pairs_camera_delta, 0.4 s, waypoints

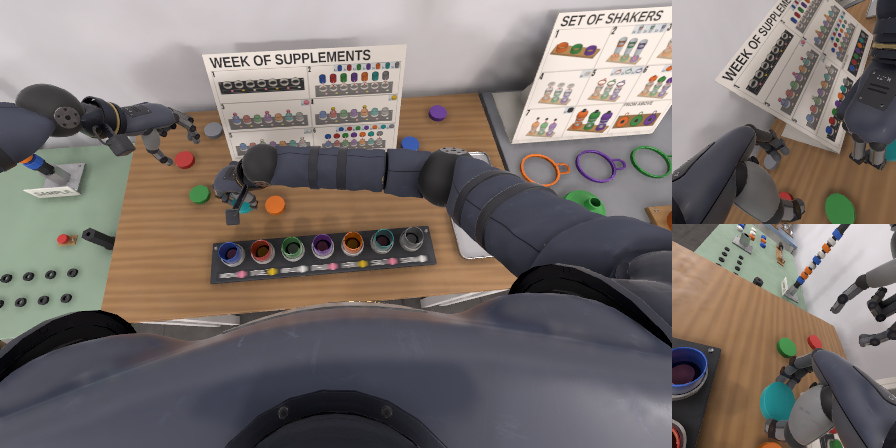R -230 -55 684, 0 36 93, -94 -33 12, 43, tips 15 15 124, 25 73 125, 6 73 125, -10 40 61, -21 39 56. L -345 -167 624, 0 36 93, -57 77 -30, 58, tips 15 -10 124, 24 -83 126, 6 -83 125, -10 -40 66, -21 -39 60. Base. Head -6 69. Camera 674, 0 -36 -93

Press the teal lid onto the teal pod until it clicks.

R: position x=+84 y=+9 z=-37 rotation rx=-0.2 ry=+0.3 rz=+1.4 grip=-15 thumb thumb_x=+3 thumb_y=+37 thumb_z=-10 index index_x=-3 index_y=-19 index_z=-5 middle middle_x=+0 middle_y=-18 middle_z=-6 ring ring_x=+0 ring_y=+1 ring_z=-5 little little_x=+0 little_y=+1 little_z=-3 | L: position x=+1 y=+0 z=+0 rotation rx=+0.0 ry=-0.1 rz=+0.0 grip=-1 thumb thumb_x=+0 thumb_y=+0 thumb_z=+0 index index_x=+0 index_y=+0 index_z=+0 middle middle_x=+0 middle_y=+0 middle_z=+0 ring ring_x=+0 ring_y=+0 ring_z=+0 little little_x=+1 little_y=+0 little_z=-1 | base forward=+0 left=+0 turn_left=+0.0 | head pan=+0.0 tilt=-0.1
